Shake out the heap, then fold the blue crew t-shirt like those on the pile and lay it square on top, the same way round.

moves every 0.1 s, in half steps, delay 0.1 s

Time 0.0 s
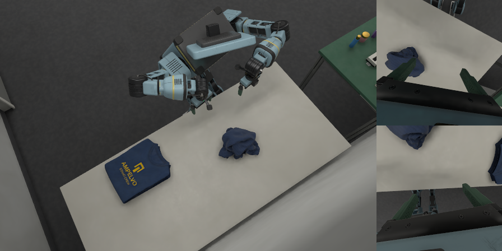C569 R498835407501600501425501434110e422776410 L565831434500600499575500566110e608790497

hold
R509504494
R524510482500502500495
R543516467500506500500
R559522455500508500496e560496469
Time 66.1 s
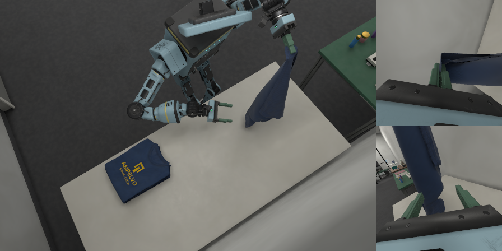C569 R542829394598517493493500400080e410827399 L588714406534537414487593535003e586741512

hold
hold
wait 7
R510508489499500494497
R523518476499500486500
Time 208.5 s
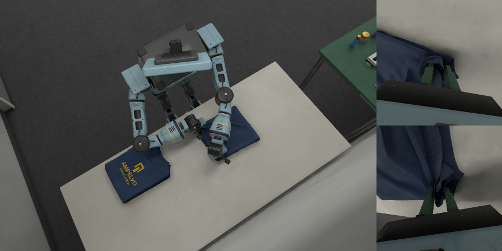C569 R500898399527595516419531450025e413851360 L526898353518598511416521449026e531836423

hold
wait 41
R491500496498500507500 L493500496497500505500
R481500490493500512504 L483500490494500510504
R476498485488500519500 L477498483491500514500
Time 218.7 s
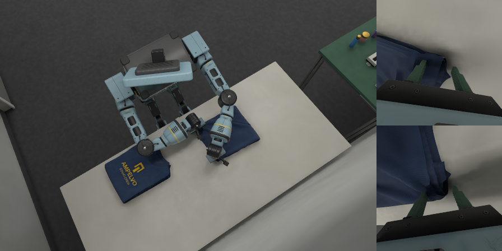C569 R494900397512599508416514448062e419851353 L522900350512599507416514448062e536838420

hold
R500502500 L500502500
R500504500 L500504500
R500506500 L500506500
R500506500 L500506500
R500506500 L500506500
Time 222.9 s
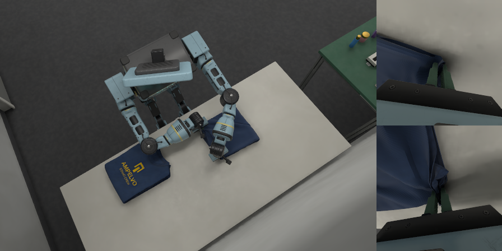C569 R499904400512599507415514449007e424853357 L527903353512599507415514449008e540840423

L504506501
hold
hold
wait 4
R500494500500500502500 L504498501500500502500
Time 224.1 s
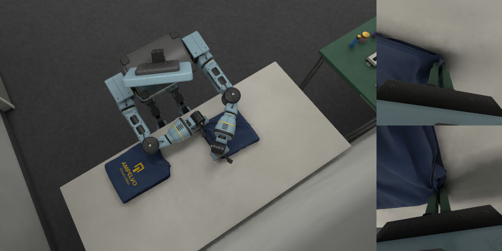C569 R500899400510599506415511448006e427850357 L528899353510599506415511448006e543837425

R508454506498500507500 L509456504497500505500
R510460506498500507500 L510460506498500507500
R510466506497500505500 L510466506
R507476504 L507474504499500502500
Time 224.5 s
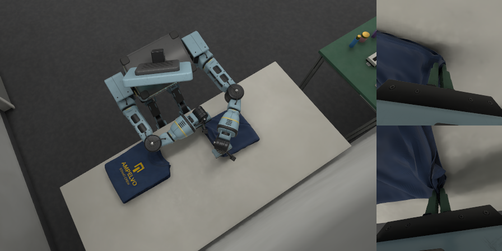C569 R501890401505600504415506448006e433844359 L530890354506600504415507448006e547834427

R505482503499500502500 L505482503499500502500
L502490501
R502498501
hold
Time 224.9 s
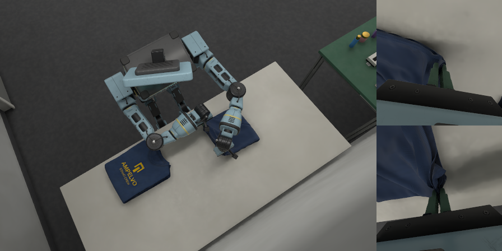C569 R502887402504600503415505448006e434843360 L531886355504600503415505448006e548833428

R500500500
hold
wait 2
R507488504 L508488506499500502500
R515472511 L515474511
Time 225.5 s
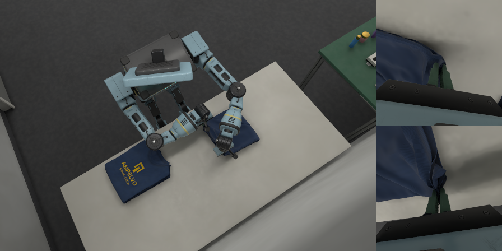C569 R503886402504600503415505448006e435842360 L531885355504600503415505448006e549832429

R522454515 L525456517497498505500
R527444516e533460517 L527444518496500507500
R525438517 L527438518496500507500
R518436514500498502500e526446512 L520438516496500507500
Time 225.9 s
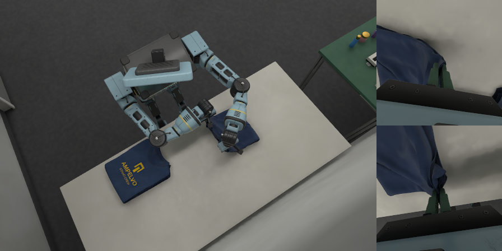C569 R508874406504600502415505448006e441835363 L537874359500600500415500448006e555828434

R513434509e518434506 L513438509496500507500
R508434506500500500500e512440505 L507436504496500507500
R502432501501500498500e500438498 L500432502494500508500
R498432500e495440497 L496432499494500510500
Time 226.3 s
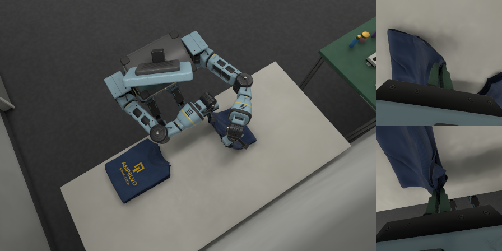C569 R510860407504600503415505447006e443821364 L539860361494600496415492448006e558822437

R493432498501500496500e493456496 L493434498496500509500
R491430498503500495500e488458495 L491430496494500510500
R487432497503500497500e482448492 L489434497494500510500
R487430497503500495500e480440495 L488428495494500510500
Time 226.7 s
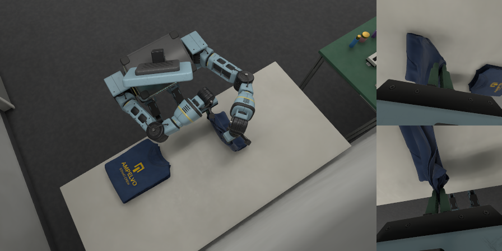C569 R508844407507600504415508448006e441810363 L537844360487599491416484448006e558816437

R485434496503500495500 L487436497494500510500
R484434492503500495500 L484432494492500510500
R477444489503500497500 L479446491495500512500e490470494
R472440486503500495500e466462486 L473440484493500512500e488460493
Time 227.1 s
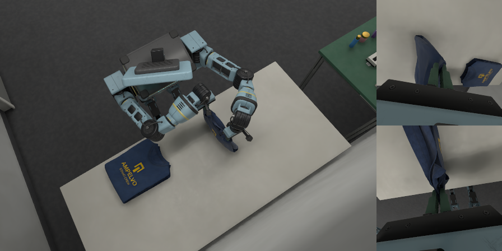C569 R504830405510599507415512448006e437802361 L533831359479597487417475449006e556809436

R465442484503500495500e455452484 L467442481493500512500
R460442481504500493500e455462482 L462442480492500510500
R457448477505500495500 L460446479492500510500
R457452475503500495500 L459450475493498512500
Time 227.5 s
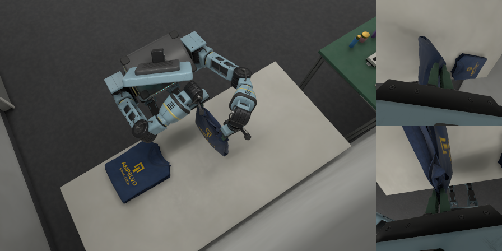C569 R496818401515598510416518449006e427795357 L525818355471594482420466451006e551802432

R457454475503500495500e447470484 L457454475495500512500
R457458477503500495500e441466486 L457458475494500510500
R457464477503500495500e452480487 L457464477494500508500
R462472478503500495500e459496485 L462470478494500508500
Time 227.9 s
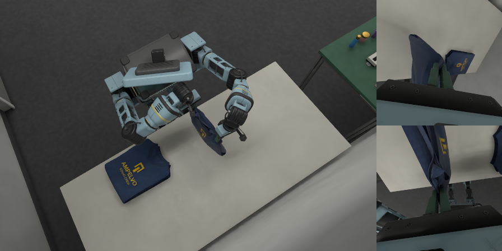C569 R487809396519598511417522449006e415789354 L516809349464591478423458453006e544798428

R471480482503500497500e469498489 L471480482
R481486488e478498493 L481486488497500505500
R490492494e491502496 L490494494
L498498499
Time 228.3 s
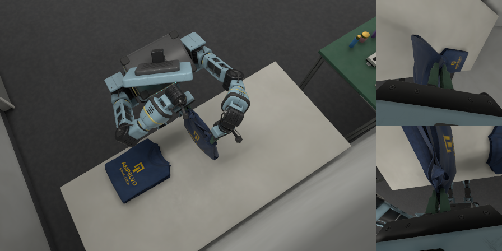C569 R482806393520597513417524449006e410789352 L511806347461589476424454454006e540796426

hold
R500500500
R498500500500500498500
hold
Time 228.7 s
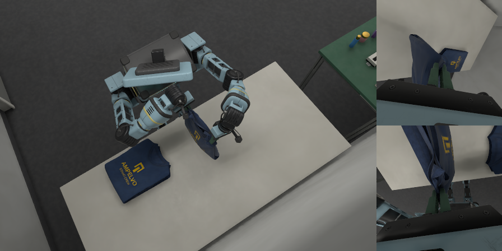C569 R482806393520597513417524449006e410789352 L511806346461589476424454454006e540796426

hold
hold
hold
hold
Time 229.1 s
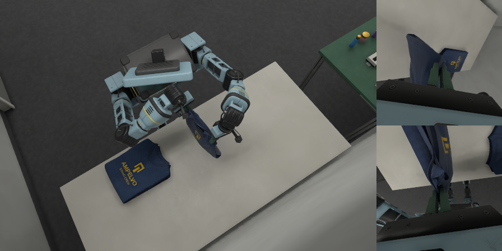C569 R482806393521597513417524449006e410789352 L511806347461589476424454454006e540796426

hold
hold
hold
hold
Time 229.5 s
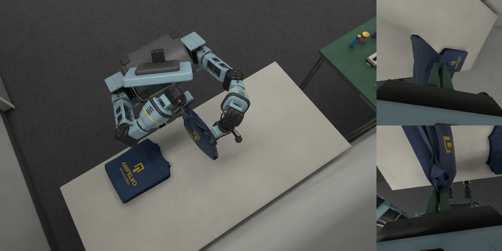C569 R482806393521597513417524449006e410789352 L511806347461589476424454454006e540796426

hold
hold
hold
hold
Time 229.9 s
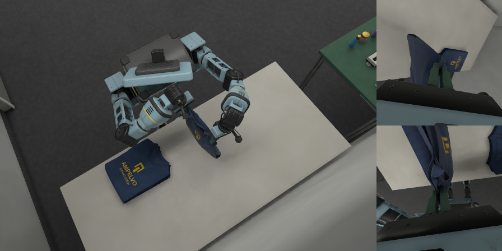C569 R482806393521597513417524449006e410789352 L511806347461589476424454454006e540796426

hold
hold
hold
hold
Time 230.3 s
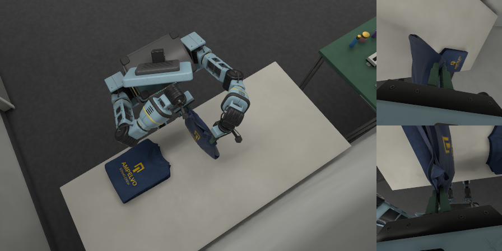C569 R482806393521597513417524449006e410789352 L511806347461589476424454454006e540796426

hold
hold
B500499500
B500497500
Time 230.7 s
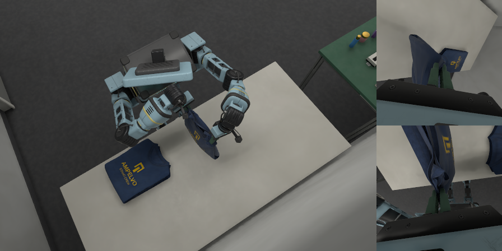C569 R482806393521597513417524449006e410789352 L511806347461589476424454454006e540796426

B499495500
B499492500
B499490500
B499487500
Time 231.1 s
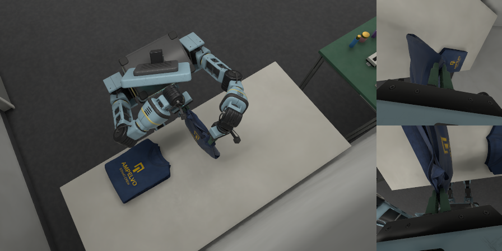C569 R479806392521597513417524449006e407789350 L508806345461589476424454454006e537796425

B498485500
B498483500
B498481500
B497478500
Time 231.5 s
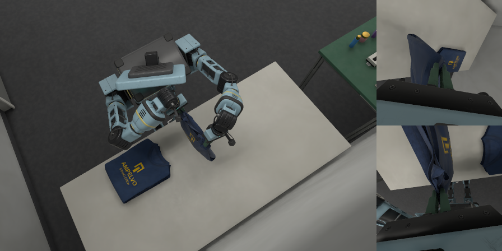C569 R472806388521597513417524449006e401789347 L501806342461589476424454454006e531796421

B497476500
B497474500
B497472500
B497471500
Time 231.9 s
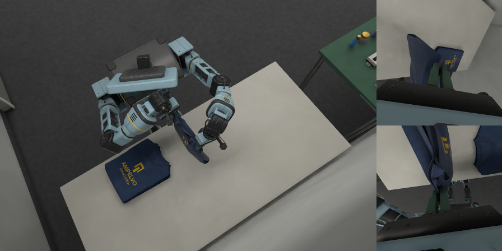C569 R462806384521597513417524449006e390789342 L491806337461589476424454454006e520796417

B497470499
B496468499
B496466500
B496464500
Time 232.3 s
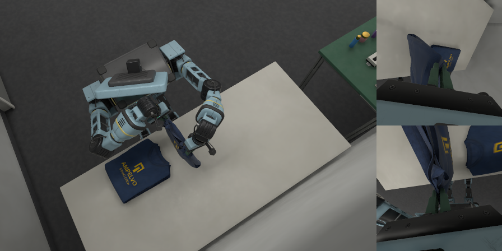C569 R449806378521597513417524449006e377789336 L478806331461589476424454454006e507796410

B496464500
B496463500
B496463500
B495461500
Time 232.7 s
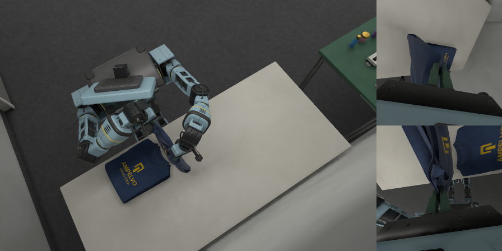C569 R434806371521597513417524449006e362789330 L463806324461589476424454454006e493796404

B495460500
B495461500
B496461499
B496460499
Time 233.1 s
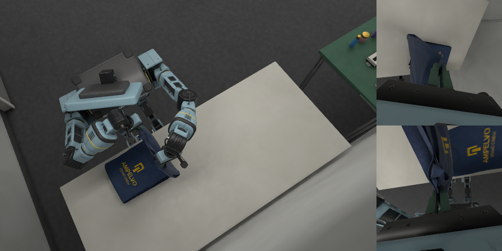C569 R418806363521597513417524449006e346789322 L447806317461589476424454454006e476796396

B495460500
B495461500
B496461500
B496462500
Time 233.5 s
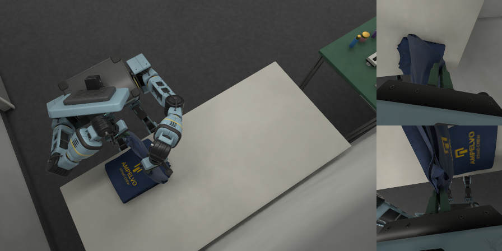C569 R402806356521597513417524449006e330789315 L431806310461589476424454454006e460796389

R502500500 B496463500
B496463500
B496464500
B496466500
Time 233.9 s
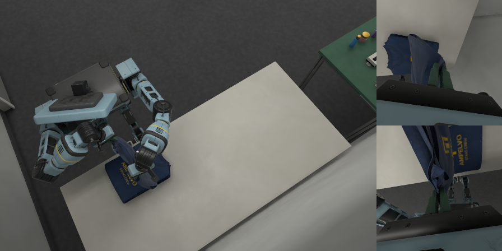C569 R387806349521597513417524449006e315789308 L416806302461589476424454454006e446796382

B496467500
B496468500
B496469499
B497471499
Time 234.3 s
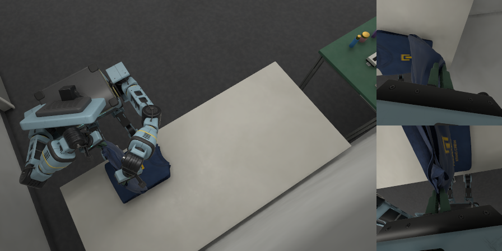C569 R374806343521597513417524450006e302789302 L403806297461589476424454454006e432796376

B497474500
B497476500
B497477500
B498479500
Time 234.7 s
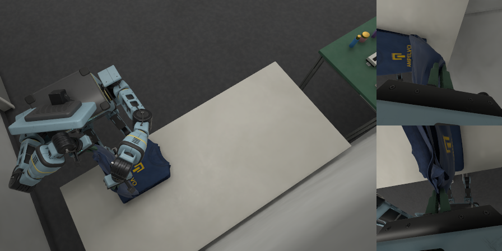C569 R364806339521597513417524450006e292789298 L393806292461589476424454454006e422796371

B498481500
B498484500
B498486500
B499489500
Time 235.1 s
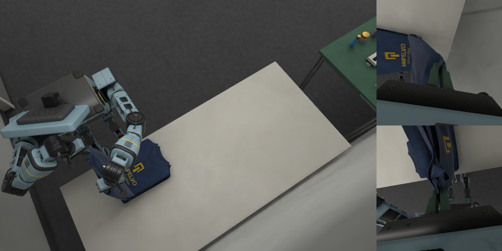C569 R357806335521597513417524450006e285789295 L386806289461589476424454454006e416796368

B499491500
B499493500
B500495500
hold
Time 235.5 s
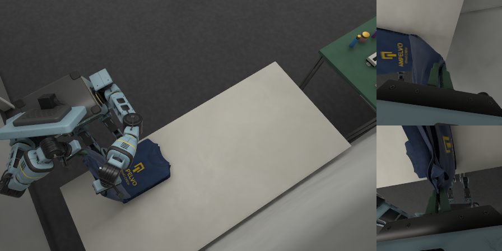C569 R354806334521597513417524450006e282789293 L383806287461589476424454454006e413796367

hold
hold
hold
hold
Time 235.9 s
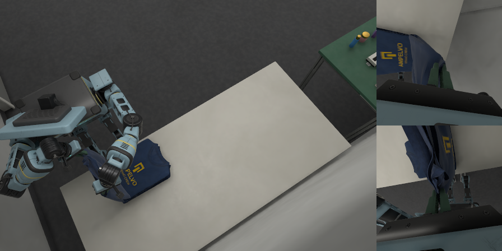C569 R354806334521597513417524450006e282789293 L383806287461589476424454454006e413796367

hold
hold
hold
hold
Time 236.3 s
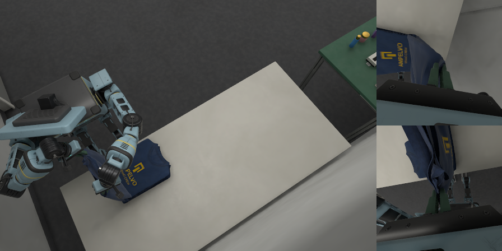C569 R354806334521597513417524450006e282789293 L383806287461589476424454454006e413796367

hold
hold
hold
hold
hold
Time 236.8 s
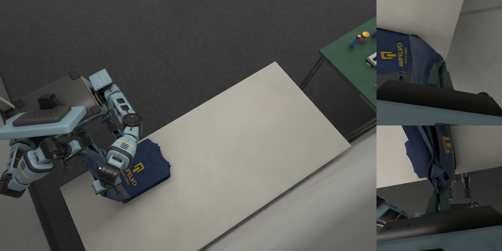C569 R354806334521597513417524450006e282789293 L383806287461589476424454454006e413796367

hold
hold
hold
hold
